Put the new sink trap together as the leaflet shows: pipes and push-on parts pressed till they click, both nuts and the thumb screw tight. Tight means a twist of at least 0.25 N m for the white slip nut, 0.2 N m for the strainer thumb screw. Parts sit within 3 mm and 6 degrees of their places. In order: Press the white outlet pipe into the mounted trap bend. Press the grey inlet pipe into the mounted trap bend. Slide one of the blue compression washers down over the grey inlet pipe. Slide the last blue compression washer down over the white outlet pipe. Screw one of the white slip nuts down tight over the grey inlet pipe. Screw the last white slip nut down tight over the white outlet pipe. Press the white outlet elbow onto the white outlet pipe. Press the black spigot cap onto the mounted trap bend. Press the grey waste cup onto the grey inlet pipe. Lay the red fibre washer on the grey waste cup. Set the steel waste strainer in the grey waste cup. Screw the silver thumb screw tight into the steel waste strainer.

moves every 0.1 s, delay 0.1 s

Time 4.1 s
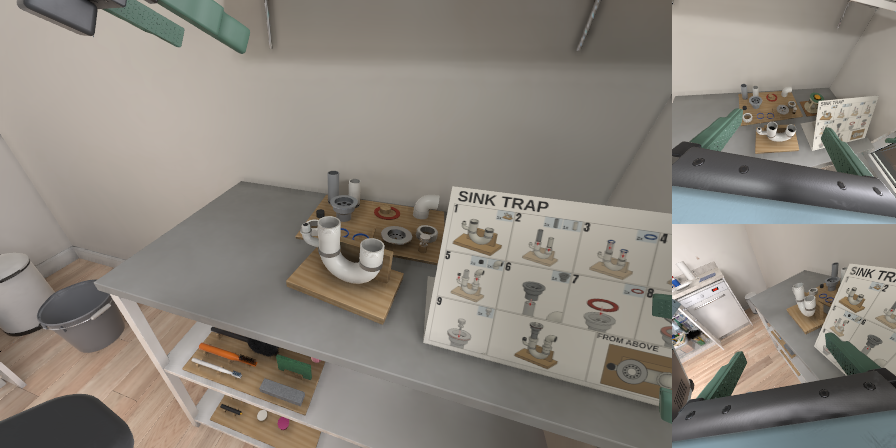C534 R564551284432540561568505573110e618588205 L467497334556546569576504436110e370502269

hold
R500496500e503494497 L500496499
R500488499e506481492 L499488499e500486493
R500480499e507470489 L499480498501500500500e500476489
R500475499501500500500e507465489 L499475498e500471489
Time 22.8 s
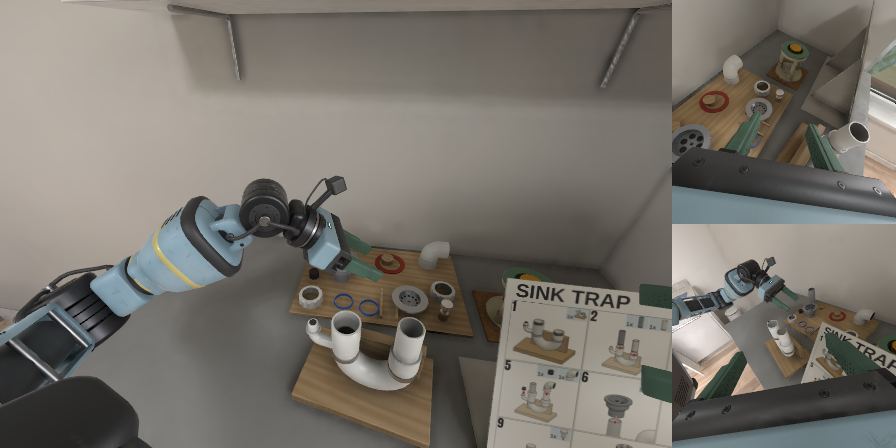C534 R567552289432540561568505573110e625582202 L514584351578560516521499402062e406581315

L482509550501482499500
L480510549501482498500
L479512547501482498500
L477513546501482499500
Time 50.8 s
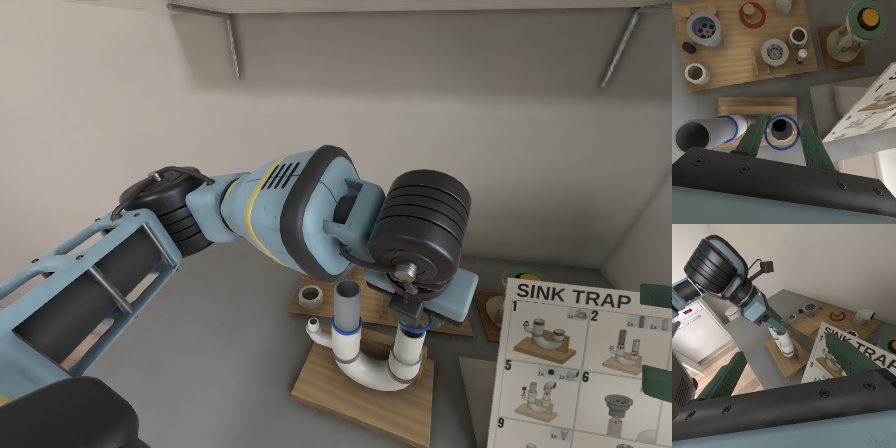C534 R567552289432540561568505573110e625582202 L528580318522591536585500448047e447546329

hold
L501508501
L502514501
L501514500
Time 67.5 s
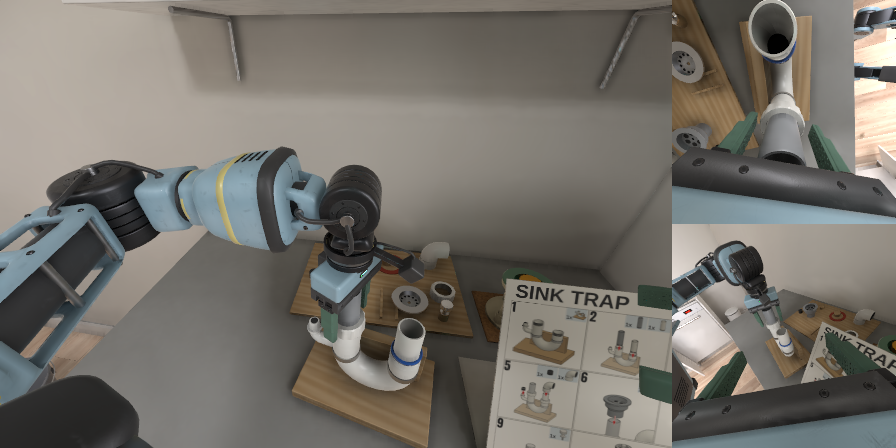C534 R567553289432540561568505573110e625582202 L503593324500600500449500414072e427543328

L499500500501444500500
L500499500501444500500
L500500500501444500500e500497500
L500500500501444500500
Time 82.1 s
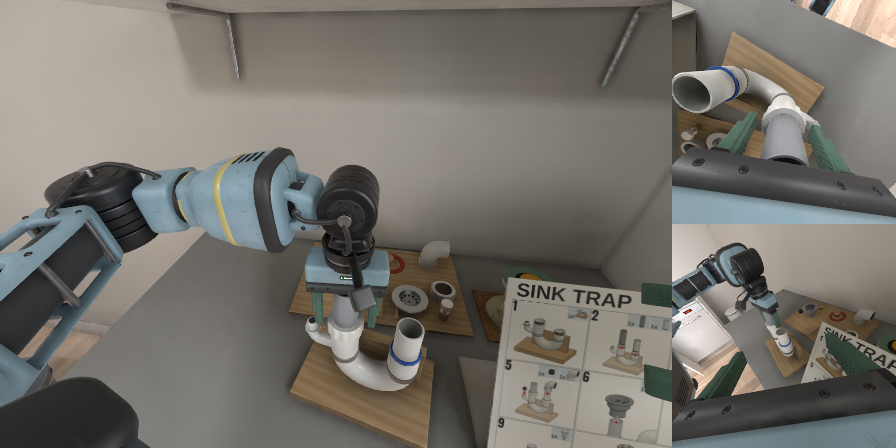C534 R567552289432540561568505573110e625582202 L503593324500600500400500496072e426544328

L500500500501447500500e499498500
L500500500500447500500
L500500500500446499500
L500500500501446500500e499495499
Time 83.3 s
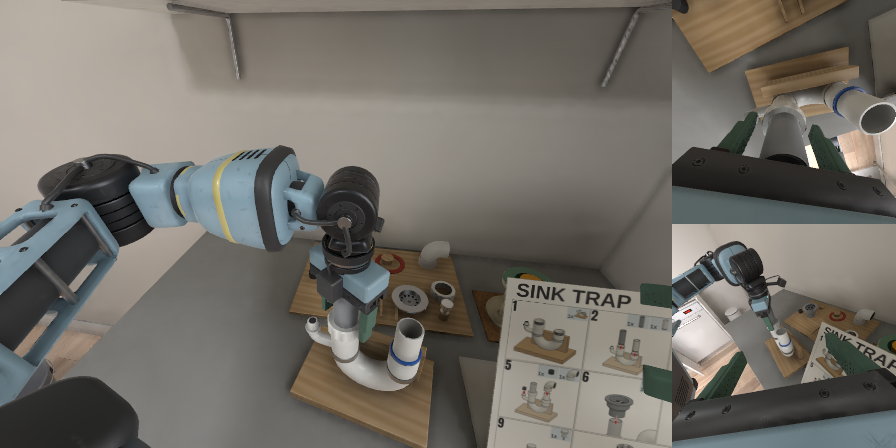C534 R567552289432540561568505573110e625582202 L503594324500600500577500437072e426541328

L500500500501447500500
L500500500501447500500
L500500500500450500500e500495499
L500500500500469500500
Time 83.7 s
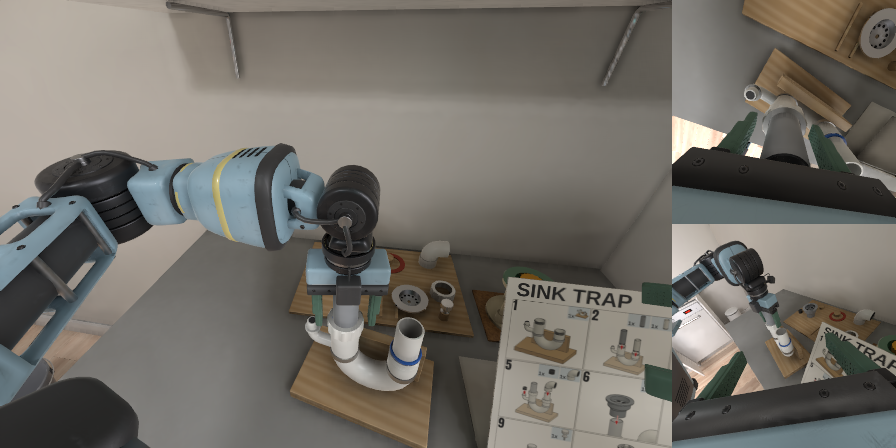C534 R567551289432540561568505573110e625582203 L503593324500600500599500512072e426540328

L500500500500489500500
hold
L500500500500500500460
L500499500500500500460
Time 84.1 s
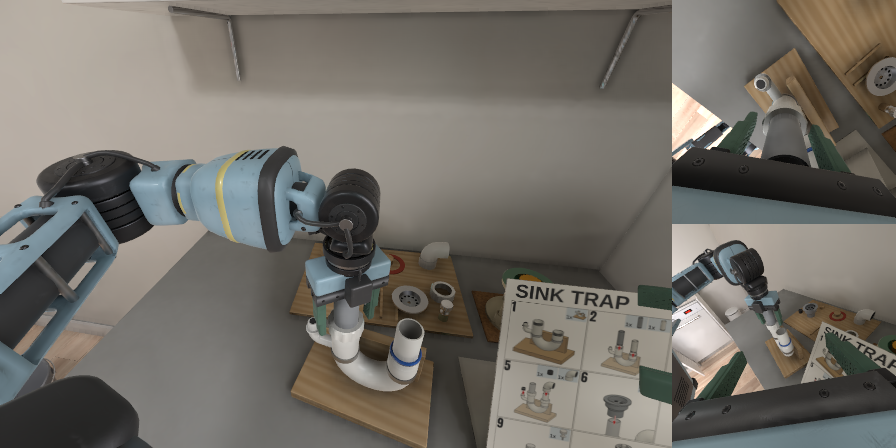C534 R567553289432540561568505573110e625582202 L503594324500600500592500539072e426540328

L500500500500500500460
L500500500500500500490
L500500500500501500490
L500500500500501500490
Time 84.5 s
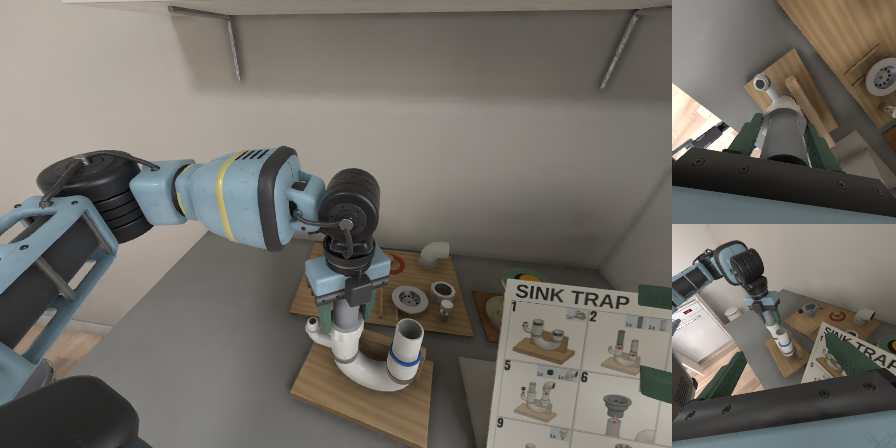C534 R567553289432540561568505573110e625582202 L503594324500600500592500539058e426540328

L500500500500500500500
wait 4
L500500500500521500500
L500500500500541500500
L500500500500549500500
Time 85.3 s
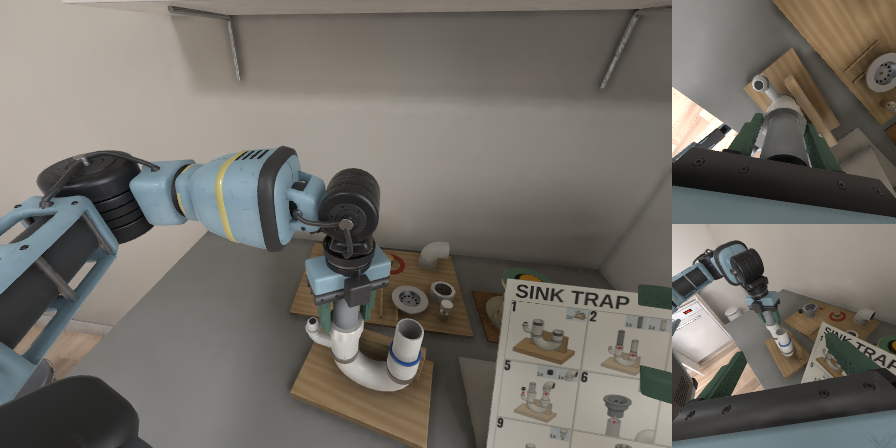C534 R567553289432540561568505573110e625582202 L503594324500600500596500527058e426540328

L500500500499549500500
L500500500499549500500
L500500500499549500500e500498500
L500500500499550500500
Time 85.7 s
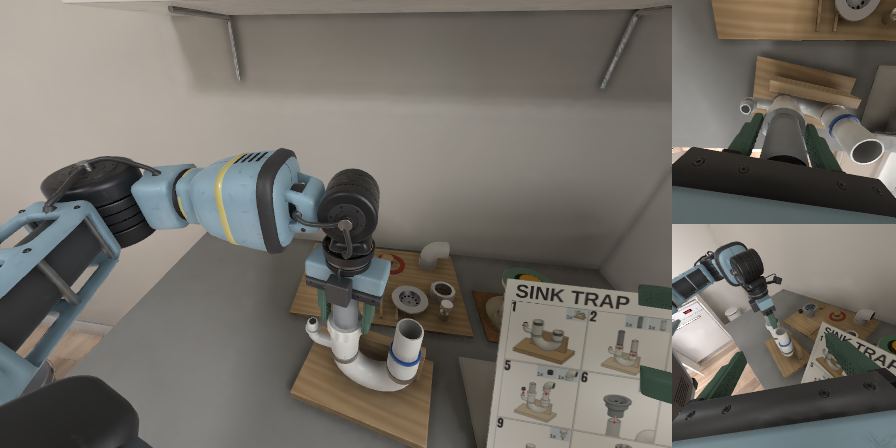C534 R567553289432540561568505573110e625582202 L503595324500600500590500456058e426542328

L500500500499550500500
L501500500499549500500
L501500500499549500500
L501500500499550501500
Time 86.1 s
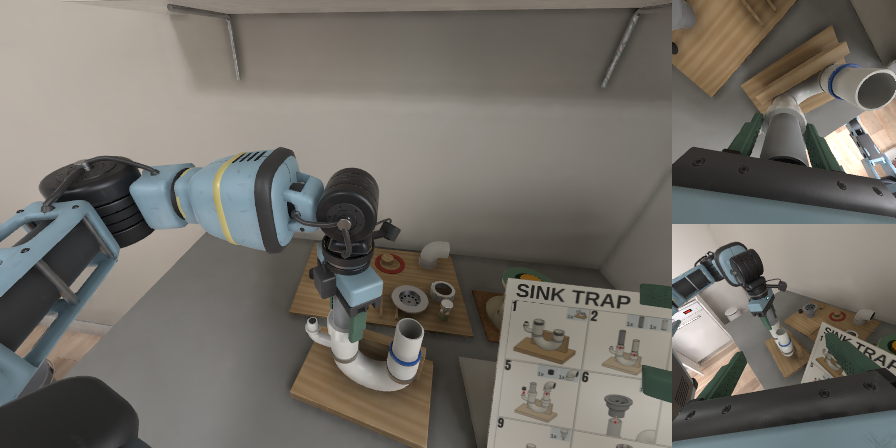C534 R567552289432540561568505573110e625582202 L503594324500600500536500407058e426542328

L500500500499546501500e501499500
L500504499499529500500
L500507499499512500500
L500507499499515500500
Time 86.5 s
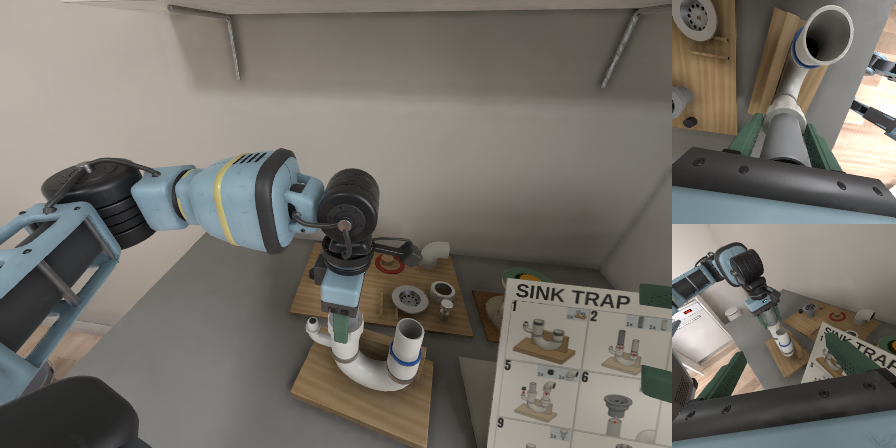C534 R567552289432540561568505573110e625582202 L503594324500600501475501403058e426543328

L500508499499525501500
L500507499499526501500
L500507499499522501500
L500507499499513501500
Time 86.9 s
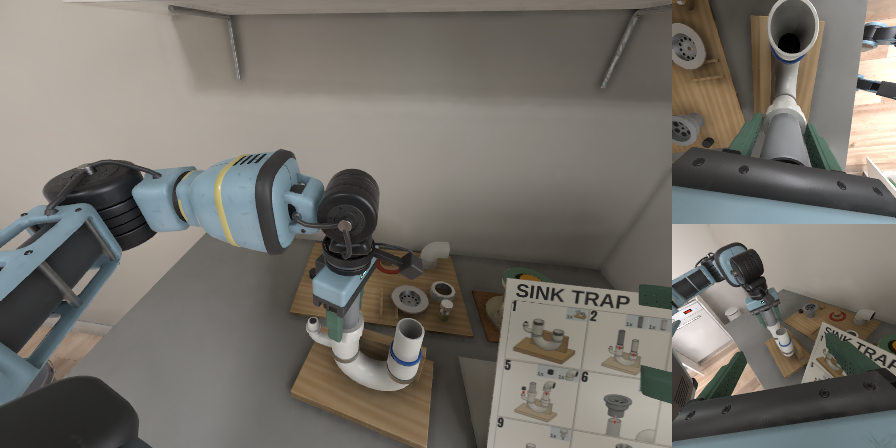C534 R567552289432540561568505573110e625582202 L503595325501600501448501415058e426543328

hold
hold
L500507499499504501500
L500507499499506501500
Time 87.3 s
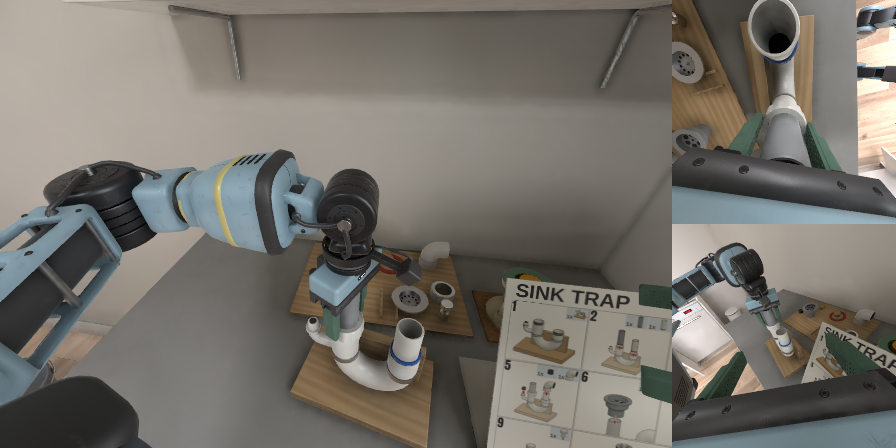C534 R567552289432540561568505573110e625582202 L503594325501600501439501420058e426544328

L500507499499505501500
hold
hold
L500504499
L500501499499503501514
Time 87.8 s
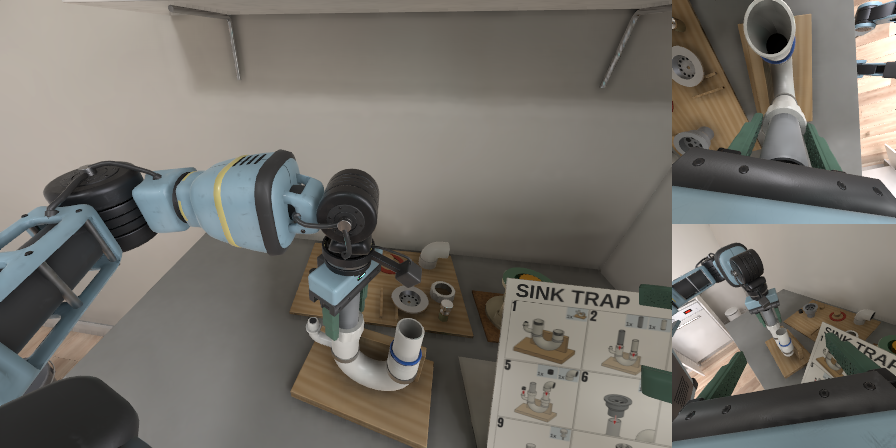C534 R567552289432540561568505573110e625582203 L503594325501600501437501423058e426544328

hold
L500500499
hold
hold
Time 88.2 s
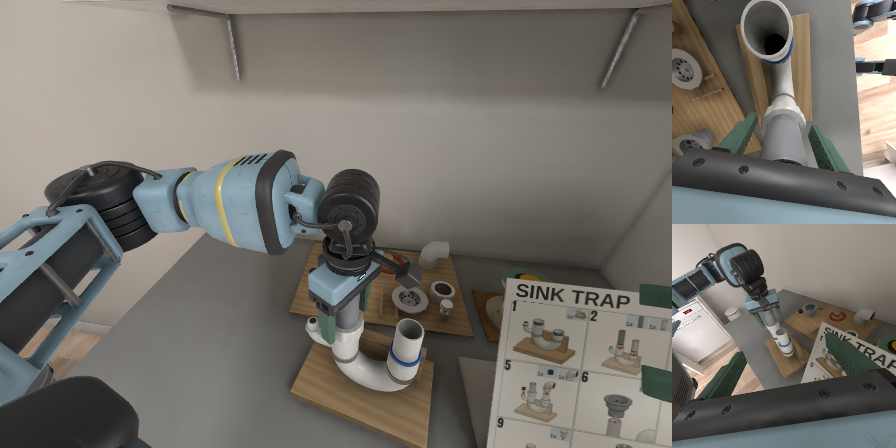C534 R567552289432540561568505573110e625582202 L503594324500600500435500424072e426544328

hold
L500487500
L500472500
L500461500
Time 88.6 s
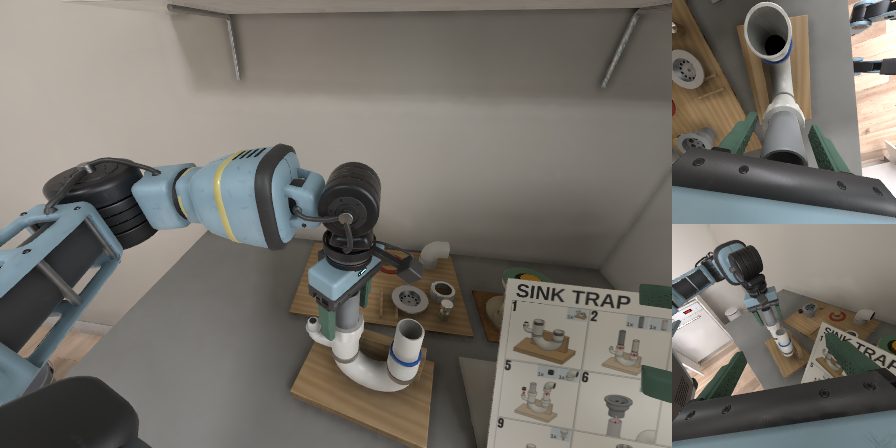C534 R567552289432540561568505573110e625582202 L503590324500600500435500424072e427543328

L499458499e501478498
L495458494e498475496
L490460488e494480496
L484465482e490483494
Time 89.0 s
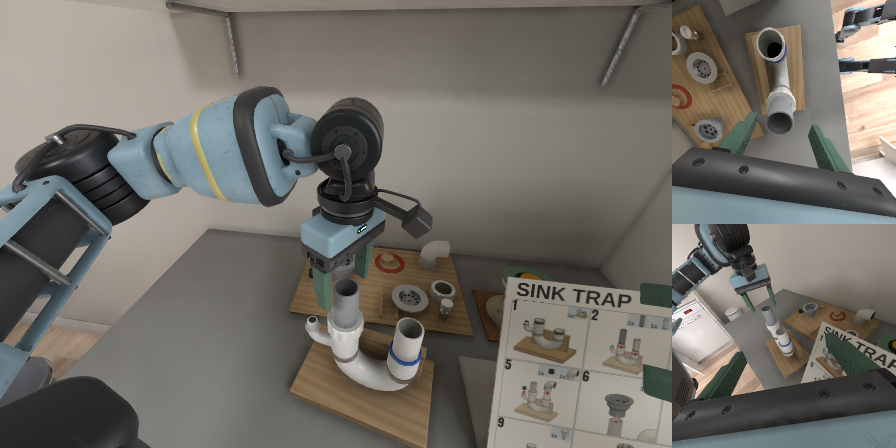C534 R567552289432540561568504573110e625583203 L501572322500600500434500424072e427534327

L481475479e487488495
L483477480e485482493
L486485484e488481492
L493491491
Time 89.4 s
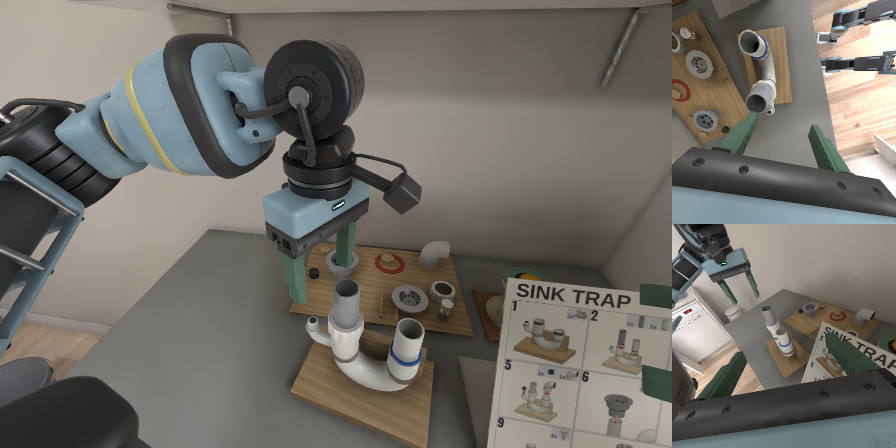C534 R567552289432540561568505573110e625582202 L494561314501600500434501425072e421526325

hold
hold
hold
B500500499
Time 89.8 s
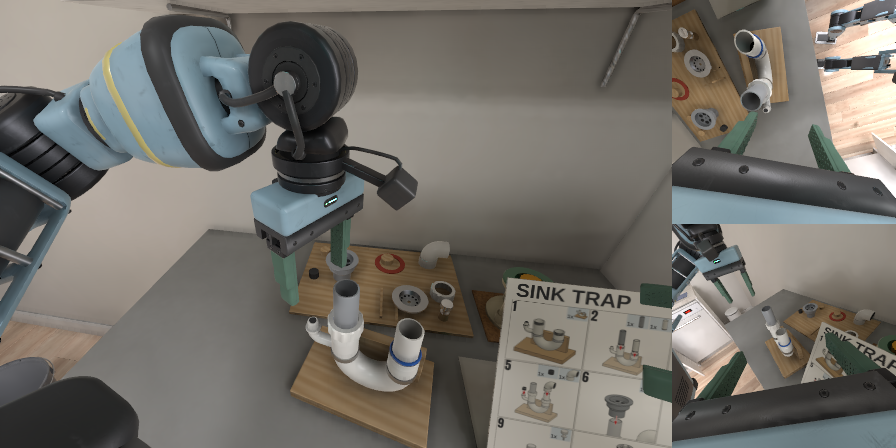C534 R567552289432540561568505573110e625582202 L493559312500600500434500425072e419523323

L500500500500499500500 B500500489
B500500473
B501500461
B501500462
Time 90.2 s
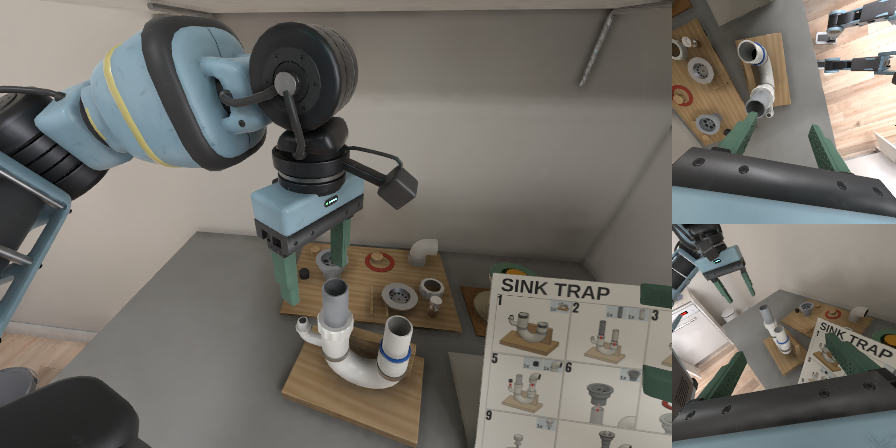C534 R567552289432540561568505573110e625582204 L493559312500600500435500424072e418523322

B500500475
B500500486
B500500482
B501500468
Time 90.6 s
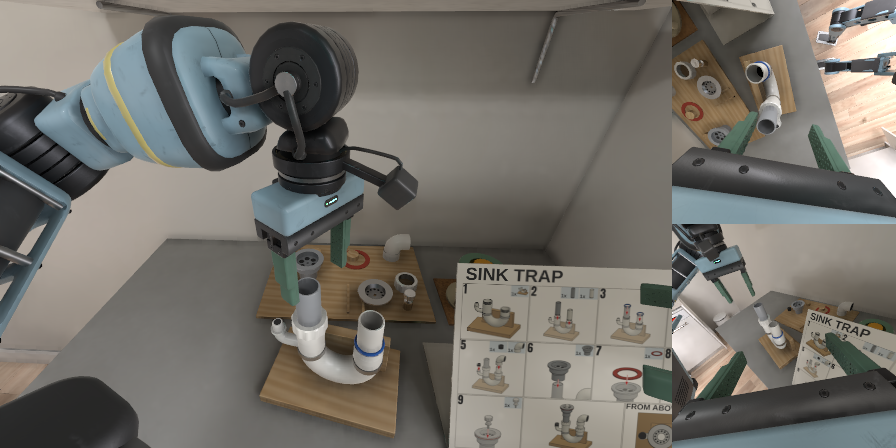C534 R567552289432540561568505573110e625582203 L493559312500600500435500424072e419523323

B501500460
B500499467
B500499483
B500500486
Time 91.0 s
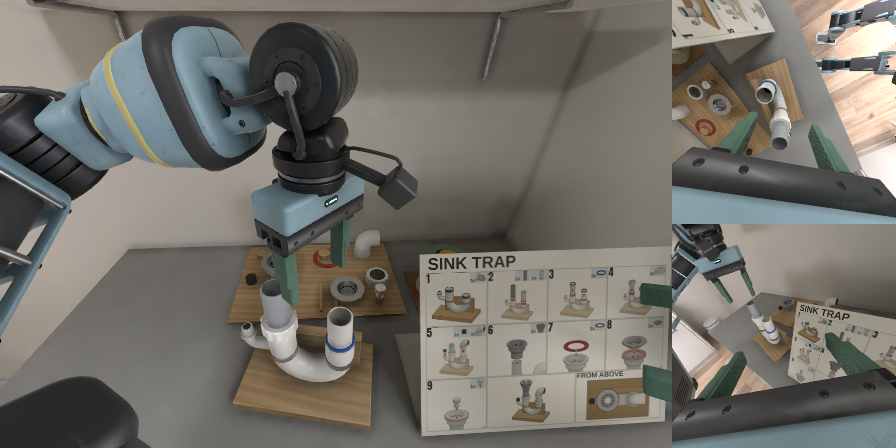C534 R567552289432540561568505573110e624582203 L493559312500600500435500424072e418523323

B501501475
B501500463
B501500463
B500500475
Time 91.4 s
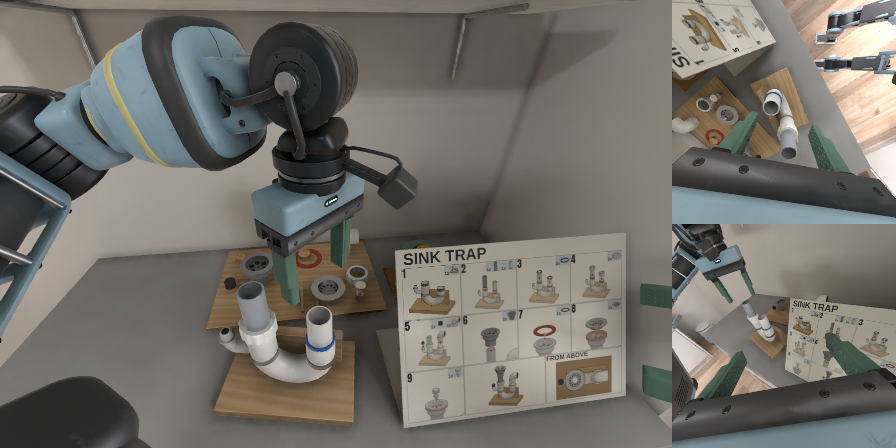C534 R567552289432540561568505573110e625582204 L493559312500600500435500424072e418523322

B500500486
B500500482
B500500468
B501500460
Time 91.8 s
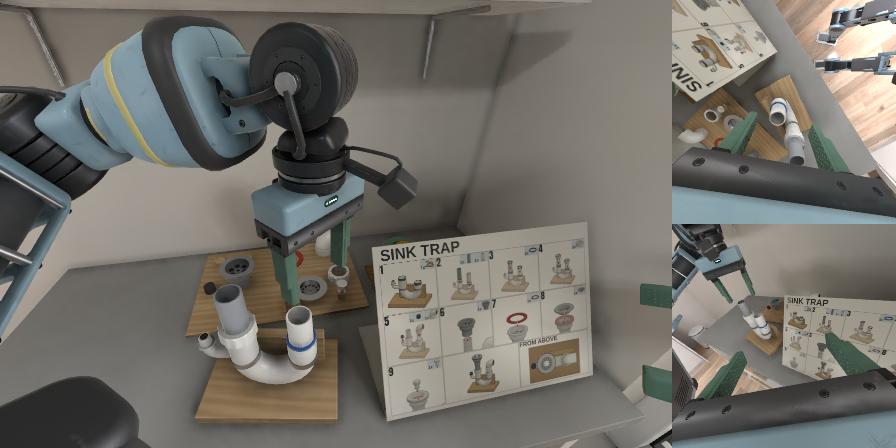C534 R567552289432540561568505573110e625582204 L493559312500600500435500424072e418523322

B501500467
B500500484
hold
hold
